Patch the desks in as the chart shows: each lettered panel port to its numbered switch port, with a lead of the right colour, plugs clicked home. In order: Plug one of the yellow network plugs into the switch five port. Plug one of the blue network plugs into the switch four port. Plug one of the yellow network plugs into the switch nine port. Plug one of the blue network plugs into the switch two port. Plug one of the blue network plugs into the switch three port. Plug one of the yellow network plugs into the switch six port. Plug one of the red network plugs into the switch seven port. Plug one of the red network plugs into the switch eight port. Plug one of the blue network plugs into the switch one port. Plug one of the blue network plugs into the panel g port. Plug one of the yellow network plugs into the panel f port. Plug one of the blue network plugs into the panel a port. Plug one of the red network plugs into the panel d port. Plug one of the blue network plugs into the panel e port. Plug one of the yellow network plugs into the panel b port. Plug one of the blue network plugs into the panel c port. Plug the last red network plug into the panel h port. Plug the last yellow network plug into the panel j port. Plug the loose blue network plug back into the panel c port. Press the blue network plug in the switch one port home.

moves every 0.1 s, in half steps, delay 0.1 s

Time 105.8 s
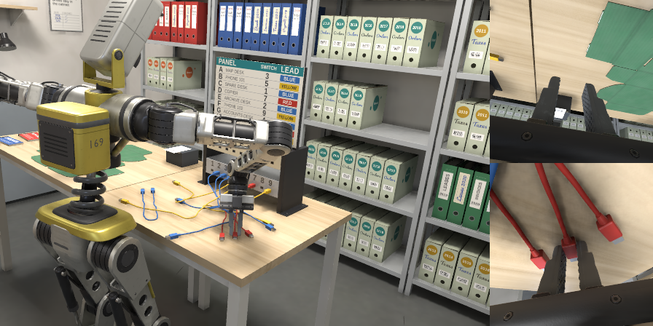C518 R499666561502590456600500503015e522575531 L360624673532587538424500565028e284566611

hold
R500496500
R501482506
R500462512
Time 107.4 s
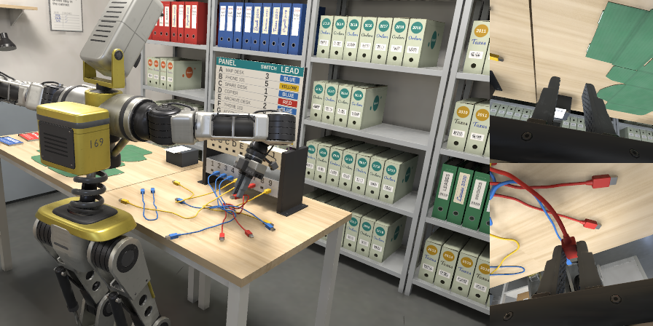C518 R498637579463590476553499415015e523566524 L360624673532587538424500564028e284566611

R503490542500588500500e498500466
R505494542500588500500e496494470
R507496541500588500500
R509498541500588500500
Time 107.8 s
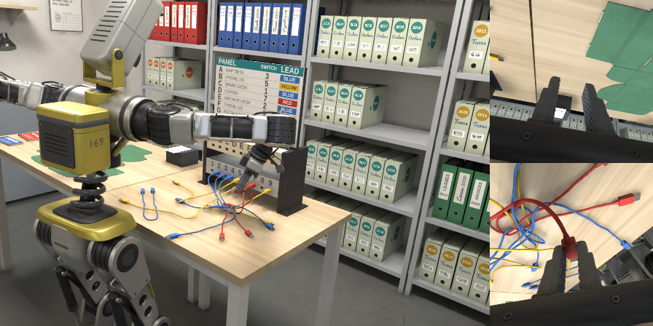C518 R498636588456590504491500400015e522566517 L360624673532587538424500564028e284565611

R509500541500588500500
R509504541500588500500
R511506539500588500500
R513508537500588500500
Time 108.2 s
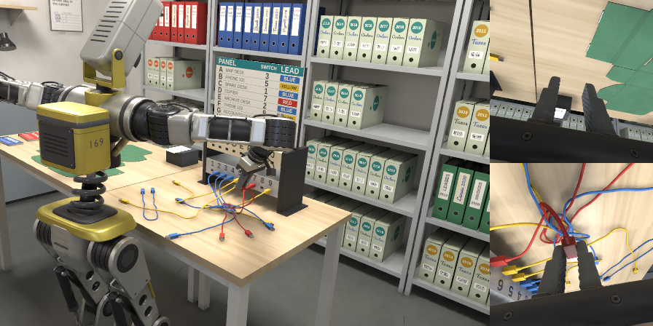C518 R501636597468590529433500426015e522567511 L360624673532587538424500565028e284566611

R514510534500584500500e501492504
R514512532500582500500
R514510532500580500500e505504526
R512512531500580502500e506520531 Le498504500
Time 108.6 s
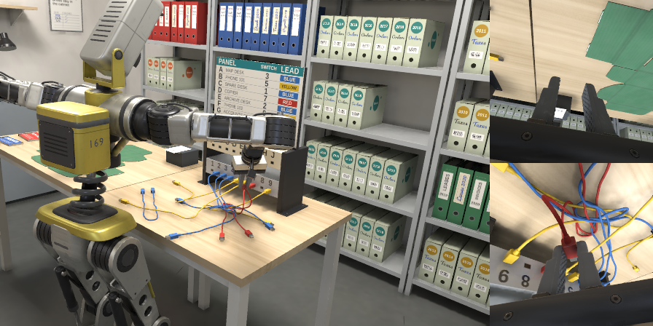C518 R504638604491590542402500478015e522566513 L360624673532587538424500564028e284565611

R514512528500584500500e506520544 Le500500500
R516512528500586500500
R520514532502580500500
R525516535502568500500
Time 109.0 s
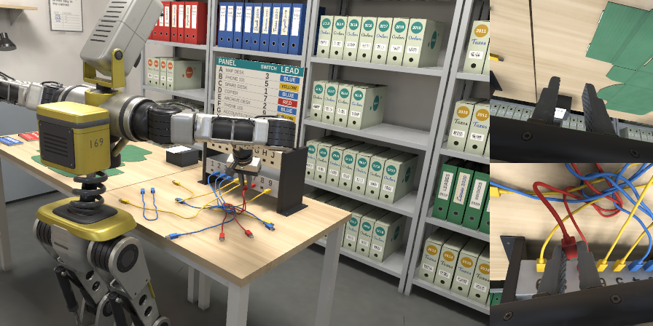C518 R507641610516590540407500537015e523570522 L360624673532587538424500564028e284566611

R527520535500548500500
R527520535500528500500
R526520533500512500500
R526516531500504500500
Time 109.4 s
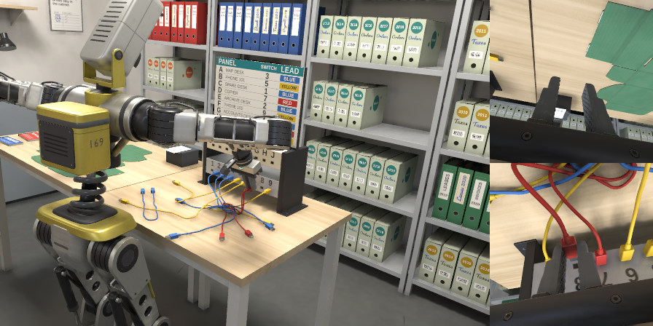C518 R512645618528590533423500564015e522573535 L360624673532587538424500564028e284566611

R519512522
hold
hold
R500500500
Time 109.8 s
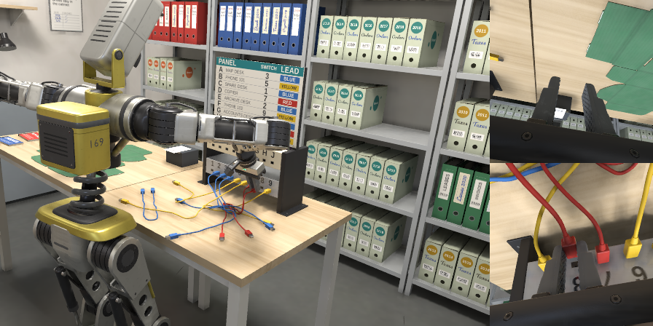C518 R515647621528590533423500564015e521574539 L360624673532587538424500565028e284566611

hold
R502500502502500500500
R507500505e500492502
R513500510504500498500
